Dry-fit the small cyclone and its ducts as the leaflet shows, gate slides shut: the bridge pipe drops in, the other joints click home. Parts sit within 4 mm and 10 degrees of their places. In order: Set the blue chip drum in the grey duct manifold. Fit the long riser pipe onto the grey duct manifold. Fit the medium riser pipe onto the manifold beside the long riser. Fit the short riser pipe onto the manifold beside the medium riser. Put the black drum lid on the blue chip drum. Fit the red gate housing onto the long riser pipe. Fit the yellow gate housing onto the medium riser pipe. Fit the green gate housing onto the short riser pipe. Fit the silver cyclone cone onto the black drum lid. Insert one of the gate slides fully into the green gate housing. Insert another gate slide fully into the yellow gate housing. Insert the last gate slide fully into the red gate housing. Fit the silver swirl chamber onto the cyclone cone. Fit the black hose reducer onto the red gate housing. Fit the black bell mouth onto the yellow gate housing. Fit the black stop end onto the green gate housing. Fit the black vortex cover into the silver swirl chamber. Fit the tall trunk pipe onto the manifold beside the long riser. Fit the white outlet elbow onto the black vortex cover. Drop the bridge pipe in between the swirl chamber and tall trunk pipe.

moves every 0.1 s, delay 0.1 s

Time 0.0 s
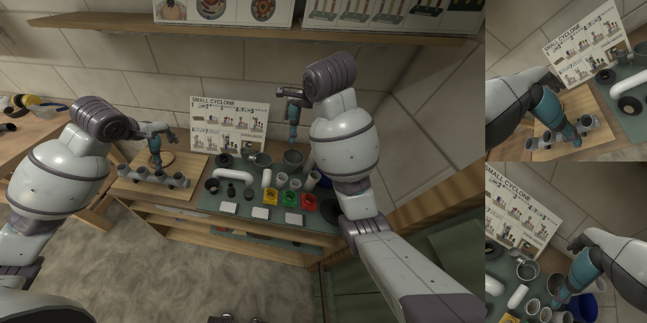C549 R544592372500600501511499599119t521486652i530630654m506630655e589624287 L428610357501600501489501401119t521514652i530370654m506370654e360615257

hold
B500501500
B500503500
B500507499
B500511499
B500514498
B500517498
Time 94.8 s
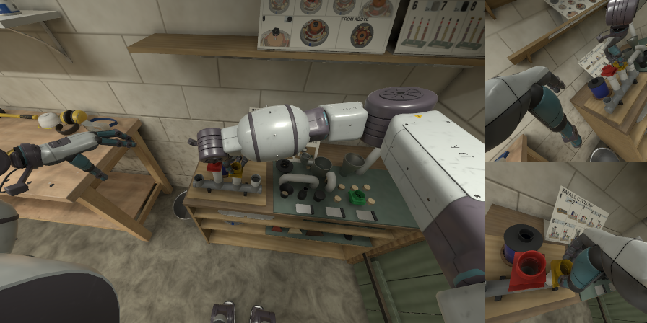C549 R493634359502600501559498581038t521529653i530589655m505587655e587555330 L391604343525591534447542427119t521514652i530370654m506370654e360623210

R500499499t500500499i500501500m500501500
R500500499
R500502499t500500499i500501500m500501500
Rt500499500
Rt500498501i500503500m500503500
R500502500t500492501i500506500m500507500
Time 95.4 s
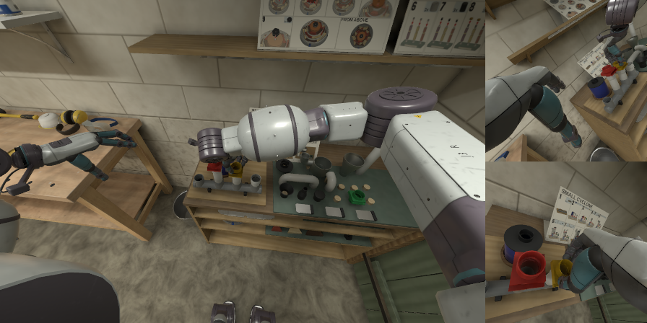C549 R493634359502600502559498581042t521527652i531591655m505589655e587555330 L391604343525591534447542427119t521514652i530370654m506370654e361623211

R500499500t500497500i500503499m501503499
R500490500t501496500i499504500m501503500e501489501
R503480500500499500500t501495500i499506500m500505500e502472502
R515474499500498500500e515461497
R531478497499496500500t500496500i500502500e532468490
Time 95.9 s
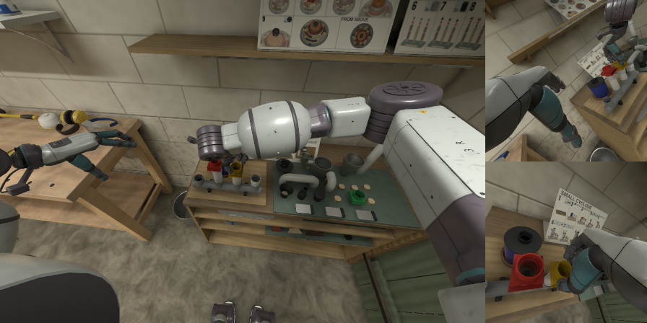C549 R493630359502600502558498581056t521521653i530598655m506596655e587550330 L391604343525591534447542427119t521514652i530370654m506370654e360623210

R545490496499494500500i500499500e548482482
R553505494499493500500e555494476
R556511495500493501500e557497471
R555512495500493501500e557501467
R555513495500493500500e557508463
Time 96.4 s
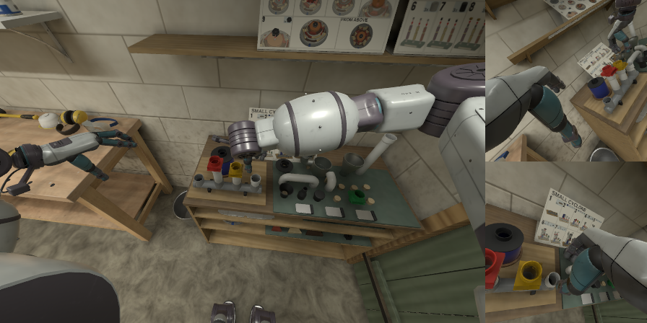C549 R515627357501600501550498587062t521517653i530600655m505599655e610541321 L391604343525591535447542427119t521514652i530370654m506370654e360624211

R555511495500494500500e555507459
R555512495500494500500e552502456
R555512495500493500500e548499453
R555512495500493500500e546499451
R555512495500493500500e543500448
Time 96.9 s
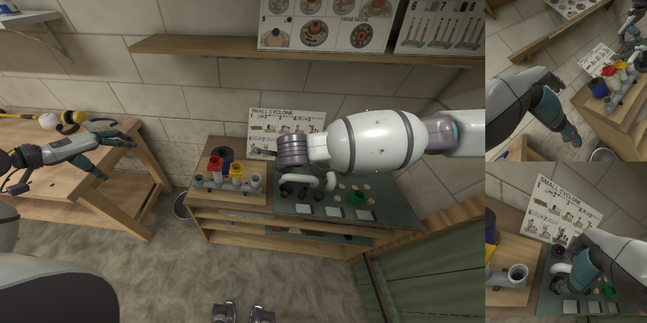C549 R544633354501600501538498592062t521517653i530599655m505599655e638542299 L391604343525591535447542427119t521514652i530370654m506370654e361624211

R555513495499493500500e540500446
R555511495500493500500e536499445
R555512495500494501500e533500444
R556512495500494501500e529502444
R556511495500493500500e524501445
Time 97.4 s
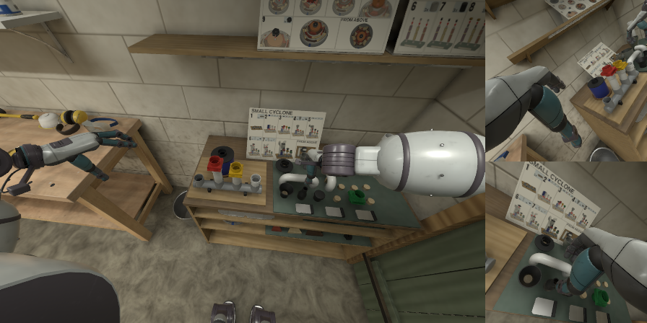C549 R572640352501600500526499596062t521517653i530599655m505599655e658542272 L391605343525591534447542427119t521514652i530370654m506370654e361624210

R555512494500493500500e520501447
R555511495500493500500e517501449
R555512495500493501500
R555513495500493501500
R555511495500494500500
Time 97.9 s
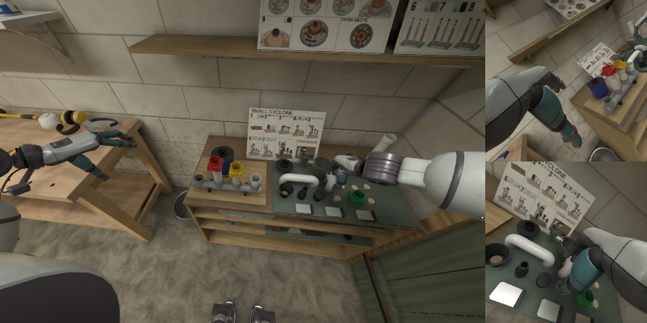C549 R601646349501600500513500599062t521517653i530599655m505599655e668543245 L391605343525591534447542427119t521514652i530370654m506370654e361624211

R555512495500494500500
R554512495500493500500
R552514495500493500500
R546517496500494500500
R531521497
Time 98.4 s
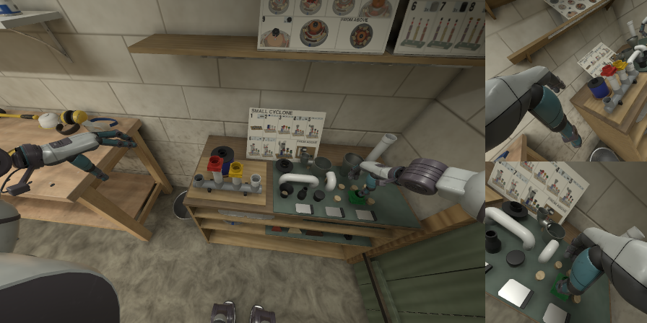C549 R629652347500600500501500600062t521517653i530599655m505599655e671545227 L391604343525591534447542427119t521514652i530370654m506370654e361624211

R515521499500499500500
R504513500
hold
R499500500
hold
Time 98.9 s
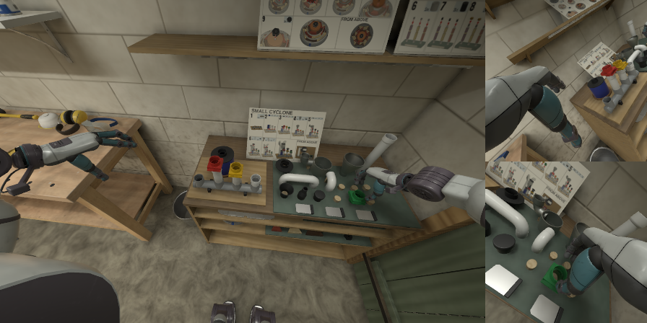C549 R637660346500600500498500600062t521517653i530599655m505599655e671546227 L391604343524591534447542427119t521514652i530370654m506370654e361623210

hold
R500505498
R500511497
R500515497
R500515499t500502500i500498500m500498500
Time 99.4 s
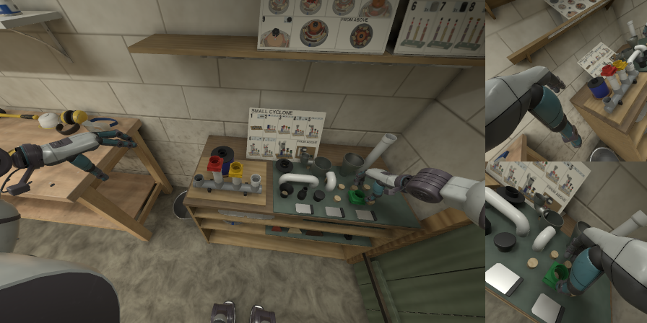C549 R637662345500600500498500600062t521517653i530599655m505599655e671546228 L391604343524591534447542427119t521514652i530370654m506370654e361624211

R500514499t500506500i500495500m500494500
R500513500t500509500i500492500m500491500
R499508500t500511500i500490500m500489500
Rt500509500i500495500m500494500
Rt500503500i500495500m500495500
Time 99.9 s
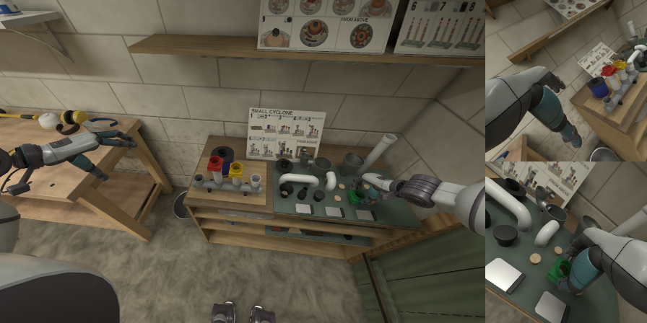C549 R637669345500600500498500600045t521525653i530591655m505590655e671548231 L391604343524591534447542427119t521514652i530370654m506370654e360623211

Rt500504499i500495499m500497499
Rt502518495i500486497m501492497
Rt503533490i500479494m501489496
Rt503536489i500477494m501488496
Rt503536489i499475493m500486496
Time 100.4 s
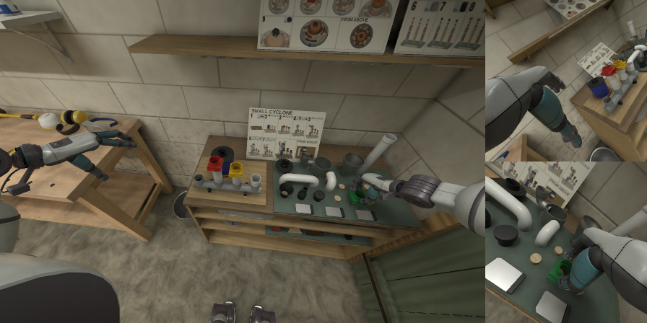C549 R637669345500600500498500600038t522528653i530588654m506587654e671548231 L391604343525591534447542427119t521514652i530370654m506370654e361623211

R500498500
R501490500t504535489i499477493
R499480500t504532490i499479494m501489496
R493469501t503528492i499482495m501490496
R484464501t503525494i499484496m501491497
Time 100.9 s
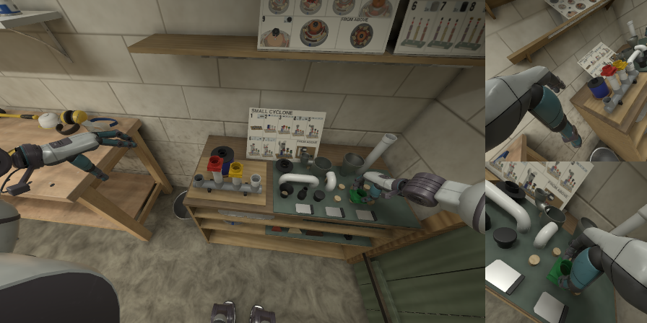C549 R637665345500600500498500600037t521528653i530587654m505586655e671547228 L391604343525591534447542427119t521514652i530370654m506370654e360623210

R468468503t502524494i499485496m501492497
R453478505t502523495
R444484507t502522495i499486497m501492498
R442486507t502523495e497497528
R442487505t503525494i500485497e495497533
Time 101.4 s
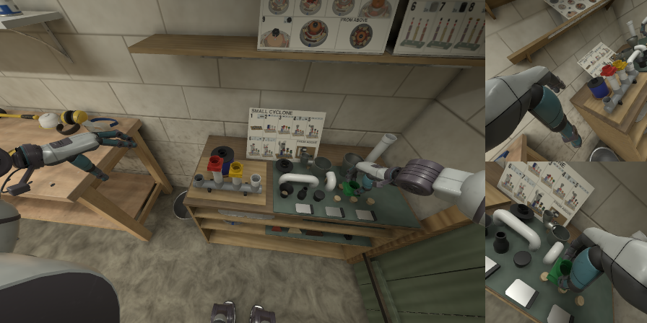C549 R619651347500600500498500600038t521527653i530587654m506586654e671546230 L391605343524591534447542427119t521514652i530370654m506370654e361624211

R443487505i500484496e494498534
R443487505t502523494i499485496e493499536
R443487506e490499541
R443487506t502521495i499486496e488499543
R443486506t502523494i500485496e486499544
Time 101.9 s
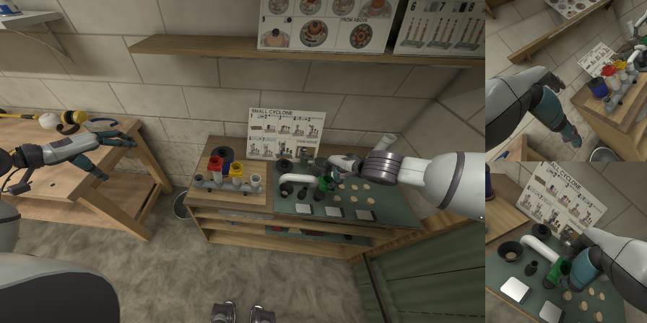C549 R589644349500600500498500600038t522528653i530587655m506586655e667545249 L391605343524591534447542427119t521514652i530370654m506370654e360623211

R443486505e483499546
R443488505500499501500t502526493i499483496m500491497e479500548
R443487505m500490497e476499549
R443486506t503527493e472499550
R442486506500500500500e468499551
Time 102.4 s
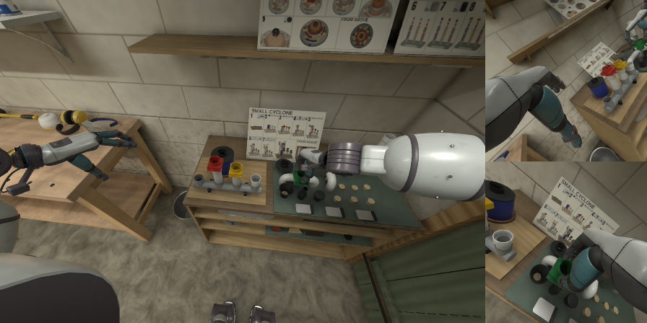C549 R560637352500600500497500600038t522528653i530587655m505586655e657545273 L391604343524591534447542427119t521514652i530370654m506370654e360623211

R442486505e465498550
R443487505t502526494m501491497e462498549
R443488505e459499547
R444490505e457500544
R449495505t502524494i500484496e459502539
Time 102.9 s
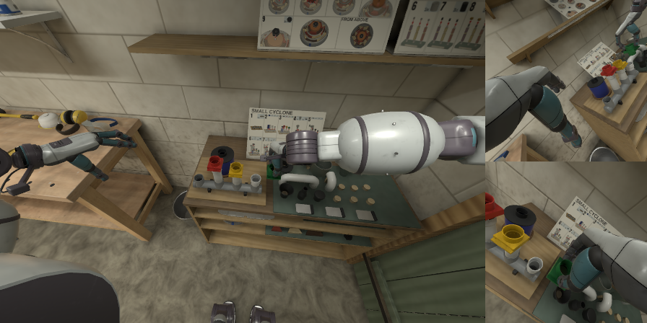C549 R530630354500600500497500600038t522528653i530587655m505586655e639544299 L391604343524591534447542427119t521514652i530370654m506370654e360623210

R466507503e471508526
R484517501t502522494i500485496m501492497e485512512
R497513500
R501505499t501521495
Rt502526493i499484496m500491497
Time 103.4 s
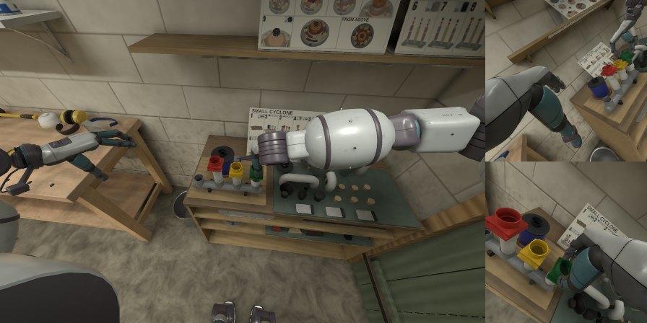C549 R515634356500600500497500600038t522528653i530587654m506586655e626547310 L391604343525591534447542427119t521514652i530370654m506370654e361623210

Rt502529492i499482495m500490497
R499501500t503530492i499481495
R499505502500501500500
R500509503499502500500
R501510502t503529492i499482495m501490497
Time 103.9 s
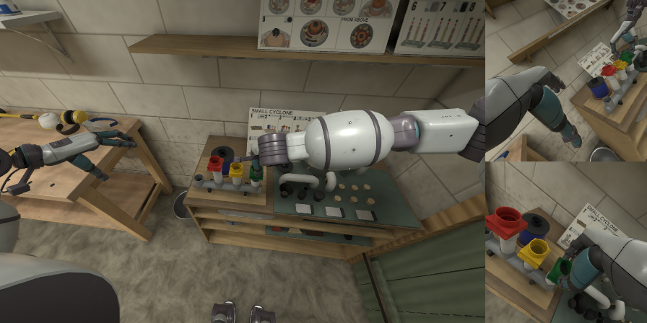C549 R515635356500600500498500600038t521528653i530587654m505586655e626548310 L391605343525591534447542427119t521514652i530370654m506370654e361624211

R501509501t502528493
R500509500
R500511499
R500512499t503526493i499483496m501491497e498505501
R500514500e497506502
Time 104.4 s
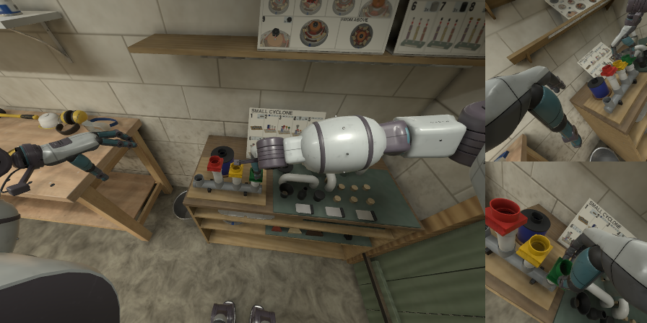C549 R515640357500600499499501600038t521528653i530587654m505586655e625552311 L391604343525591534447542427119t521514652i530370654m506370654e361623211

R500514500e498507501
R501515499e498509500
R501515499t503529492i500481495m501490497
Rt503532490i500479494m501489496
Rt504534490i500478494m501488496
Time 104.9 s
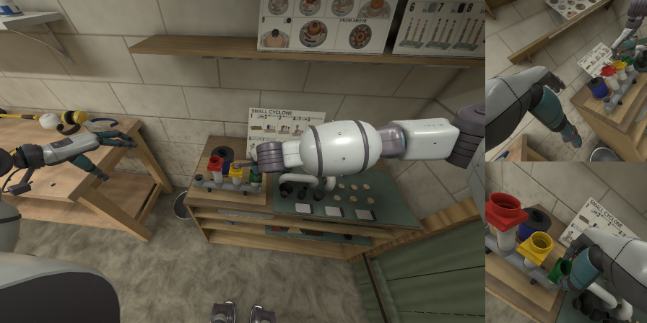C549 R515643358500600501499499600038t521528653i530587654m505586654e624553312 L391605343524591534447542427119t521514652i530370654m506370654e361624212

Rt504535489i499477493
Rt504537489m501488496
R500509499
R500503500t504536489
R500499500
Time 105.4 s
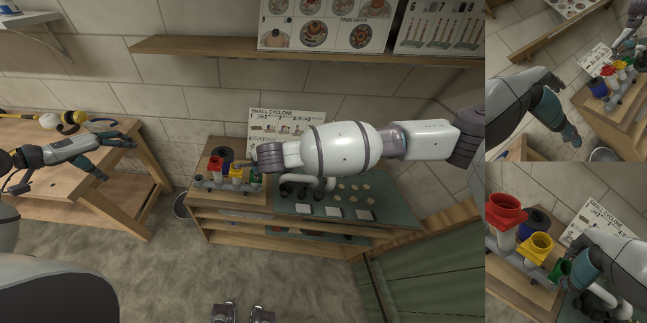C549 R515642357499600501499499600038t521528653i529586654m506585654e625554311 L391605343524591534447542427119t521514652i530370654m506370654e361623211

R500496500t504534490i500479494
R500495499t503532491i500480495m501489497
Rt503531492i500481495
Rt502529492i499482495m500490497
Rt502525494i499483496m500490497
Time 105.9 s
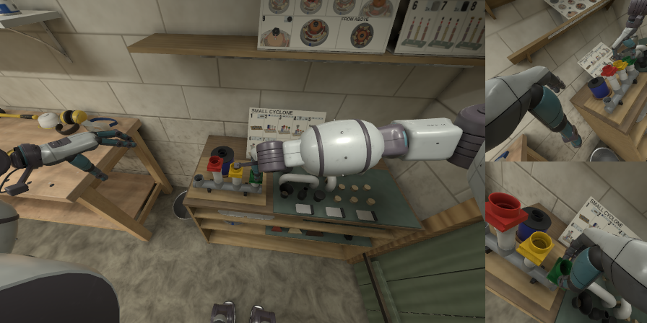C549 R515642356500600499499501600038t522528653i530587654m506586655e625553310 L391604343525591534447542427119t521514652i530370654m506370654e360623210

Rt501518496i499488497m500493498
R500497500t500506499i500496499m501498499
R500499500t500501500i501500500m501500500
R500500499t500500499i500501500m501501500
R500502499i500501500m500501500
Rt500500499i500501500m500501500
Rt500498500i500503500m500503500
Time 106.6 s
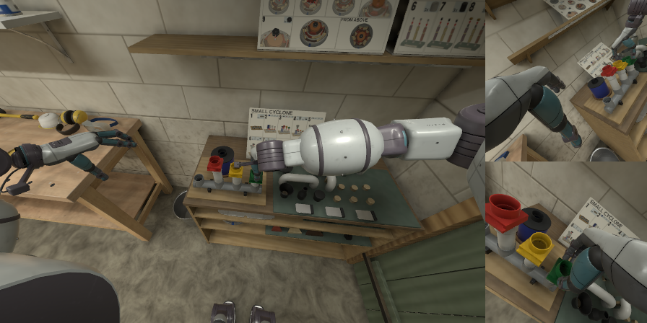C549 R515642357500600500499500600042t521525653i530589655m506588655e625553311 L391604343525591534447542427119t521514652i530370654m506370654e361623211

Rt500494501i500507500m500508500
R500499500t500497501i500504500m500504500
R500489500t500497500i500505500m500504499e501491501
R503478500t500496500i499506500m500505499e504483498
R517473504500499500500t500493500i499509500m500509500e517479488
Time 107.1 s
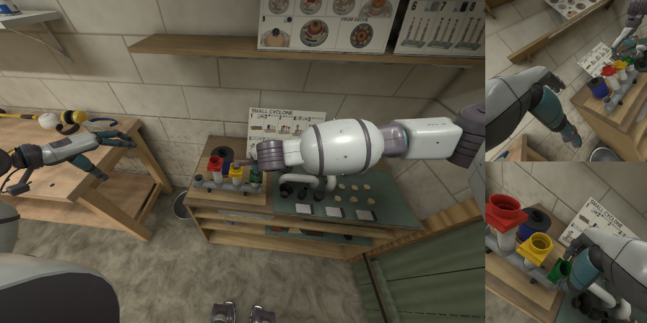C549 R515640357500600499499501600052t521521653i530594655m506594655e625552311 L391604343525591534447542427119t521514652i530370654m506370654e360623210

R532474507500498500500t500490500i500510500m500510500e529479476
R547487510500497500500t500489500i500511500m500511500e537486467
R555496513500497500500t500489500i500511500m500511500e539490461
R558505513499497500500t500489500i500511500m500511500e538495459
R557503514500497500500t500489500i500510500m500511500e535495459
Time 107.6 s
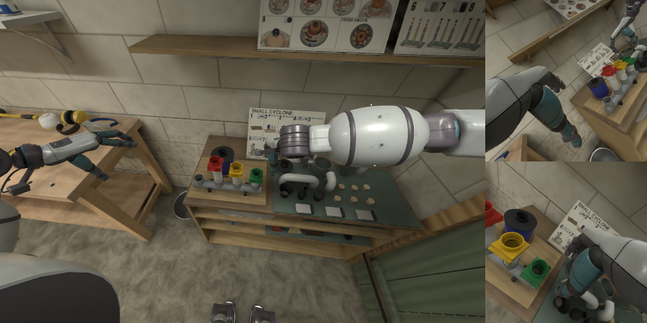C549 R532631361500600499495501600082t521508653i530611655m506609655e639544299 L391605343525591534447542427119t521514652i530370654m506370654e361624211

R556505513500496500500t500489500i500510500m500510500e531496460
R556504513500496500500t500492500m500508500e528496462
R557503514501497500500e524496463
R557504514500497500500e520497466
R557503514500497500500e517496468
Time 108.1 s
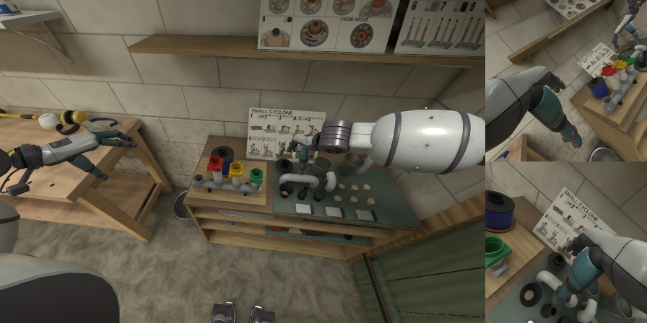C549 R562633368500600500489500599111t521493653i530624655m506623655e655541278 L391604343525591534447542427119t521514652i530370654m506370654e361623210

R557505513500497501500e515496471
R557505513500497500500e513497474
R556504513500496500500e510497478
R556503514501496500500e508497481
R557503514501497500500e506497485
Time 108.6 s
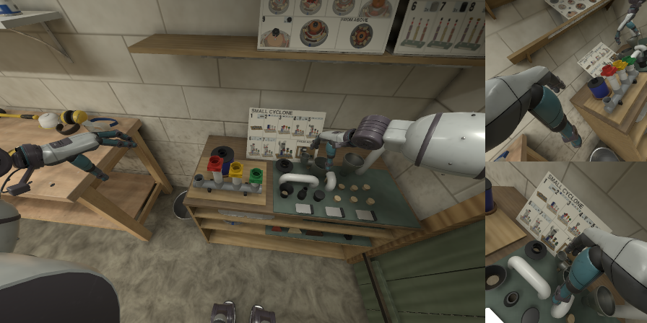C549 R591635375500600499482501598111t521492653i530624655m506624655e662539264 L391604343525591534447542427119t521514652i530370654m506370654e361624211

R557504513500497500500e505498488
R557504513500497500500e504499490
R556504513500497500500e502502495
R556504514500497500500e501504497
R554506513500497499500e500507500
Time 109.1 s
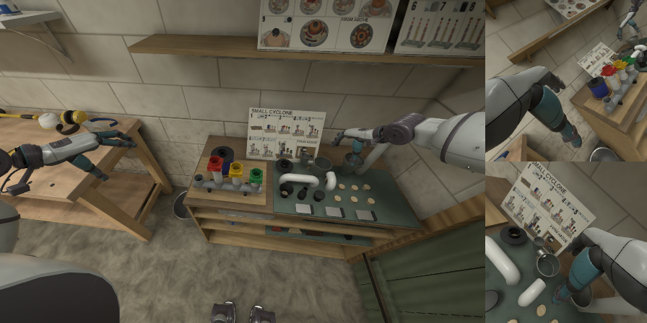C549 R621637382500600500476500597111t521492653i530624655m506624655e664539258 L391604343525591534447542427119t521514652i530370654m506370654e361624211

R550510511500497499500e499510503
R534516507e498510505
R517519504501499500500e498509506
R504515501
hold
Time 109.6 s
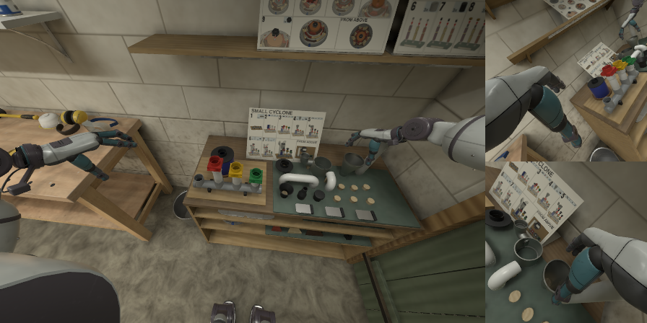C549 R641643387499600500472500596111t521492653i530624655m506624655e663543260 L391604343524591534447542427119t521514652i530370654m506370654e360624211

hold
hold
hold
hold
R500508499
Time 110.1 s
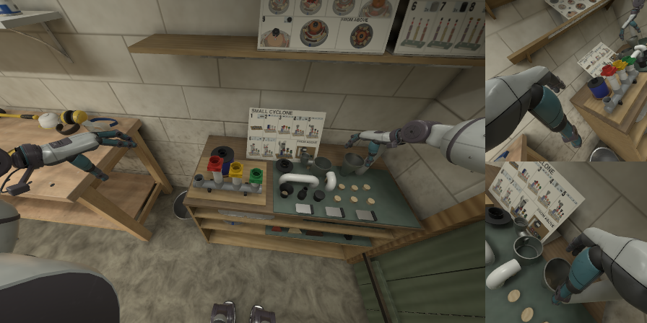C549 R642645387500600501472499596111t521492653i530624655m506624655e664544260 L391604343525591534447542427119t521514652i530370654m506370654e361623211

R500515497t500501500i500499500m500499500
R501520497t500504500i500496500m500495500
R501517499t500507500i500493500m500492500
R500511500t500510500i500491500m500490500
R500504500t500510500i500490500m500490500
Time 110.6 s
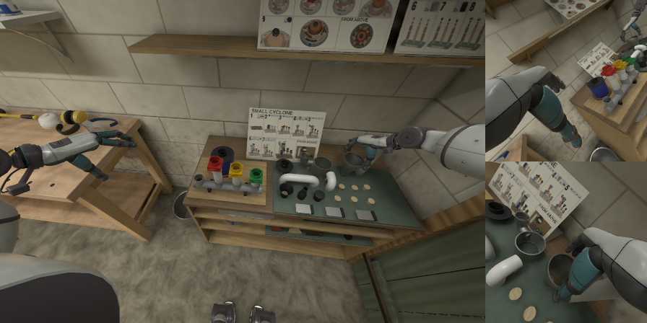C549 R642651386500600500472500596102t521497654i530619655m506619655e663546261 L391604343525591534447542427119t521514652i530370654m506370654e361623210

Rt500507501i500496501m500497500
Rt501520501i500489501m500495500
Rt502536498i499480500m500490499
Rt502537498i499477500m500488499
Rt502537496i499475499m501486498
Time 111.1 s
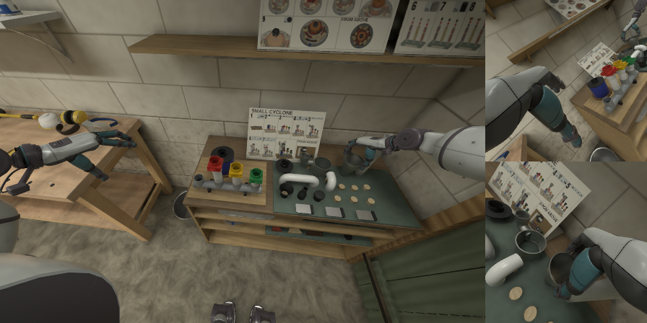C549 R642652386500600500472500596089t522504654i530614655m506613655e663547261 L391604343525591534447542427119t521514652i530370654m506370654e361623211

hold
R500498500t501537496
R500490500
R499480500
R496469500e503486493
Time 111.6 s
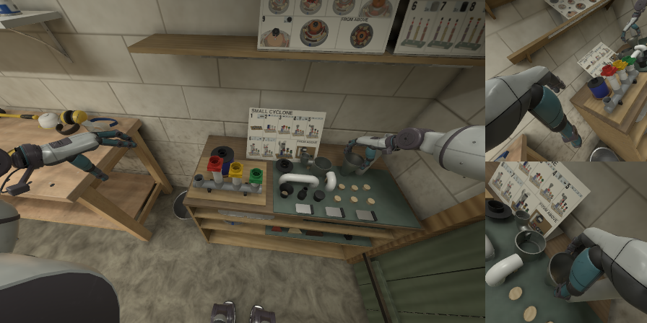C549 R642651386500600500472500596088t522504654i530613655m506612654e663546260 L391604343525591534447542427119t521514652i530370654m506370654e360623210

R490463500e503483494
R477460502
R464464501499499500500
R456466503
R452471504500499500500e496485508
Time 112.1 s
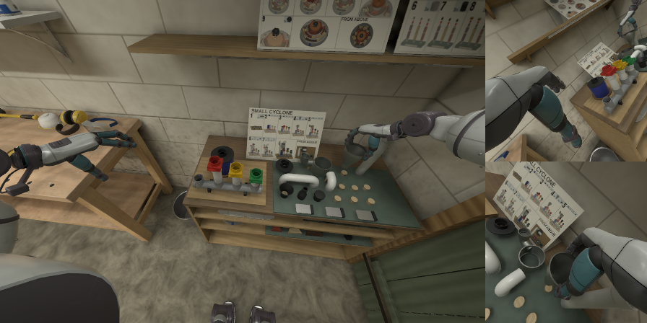C549 R633633386500600501472499596088t521504654i530613655m506612654e664539258 L391604343525591534447542427119t521514652i530370654m506370654e360623210

R449477504500498500500e494485513
R447479503e492487517
R447485502499499500500e491490519
R446486504500498501500e490491521
R445490504e488492524
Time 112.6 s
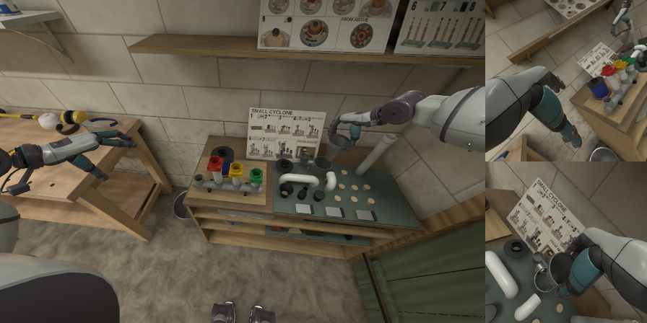C549 R607621388500600500470500595088t521504654i530613655m506612654e661532264 L391604343524591534447542427119t521514652i530370654m506370654e360623211

R444493503e486493526
R444493503500499500500e484493527
R445495503500498500500e483494528
R445495503e481495530
R444494503500498500500e480495530
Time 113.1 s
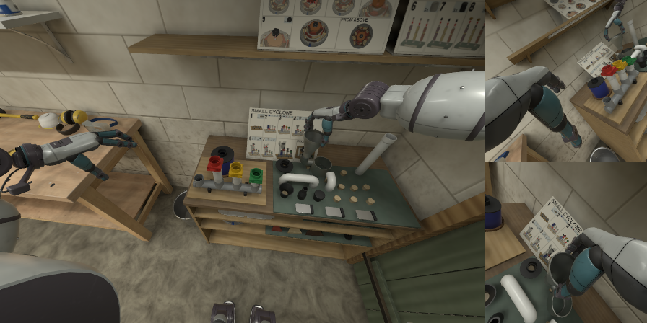C549 R578618390500600500467500594088t521504654i530613655m506612654e654528278 L391604343524591534447542427119t521514652i530370654m506370654e361623211

R444492504e477495531
R444493504e475495531
R444495503500499501500e474496531
R444494503500498501500e472496531
R445494503500498500500e470497531
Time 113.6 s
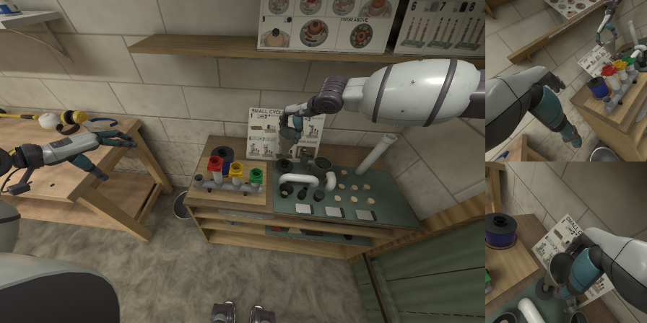C549 R549615392500600500465500594088t521504654i530613655m506612654e641526294 L391604343524591534447542427119t521514652i530370654m506370654e360623211

R445493503e468496530
R444494503501499500500e466497530
R444494503e465498529
R444494503500498500500e463498528
R445494503e461497526
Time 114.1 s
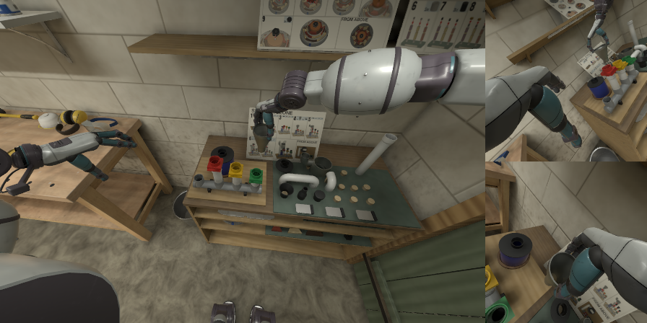C549 R520612393500600500463500593088t521504654i530613655m506612654e624524310 L391604343524591534447542427119t521514652i530370654m506370654e360623210

R445494503e460497524
R445494503501499501500e459498523
R444494503501498501500e458499522
R445494503e456500521
R447497503500499500500e456501518
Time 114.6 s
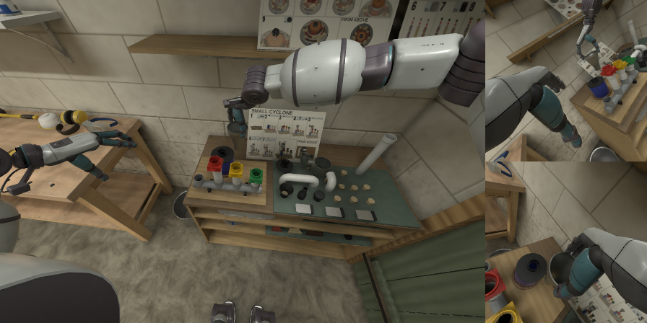C549 R491609395500600500461500592088t521504654i530613655m506612654e603523323 L391605343524591534447542427119t521514652i530370654m506370654e360623211

R453503502500499500500e460505516
R469512501e473509511
R486519500e487512506
R498512501
hold
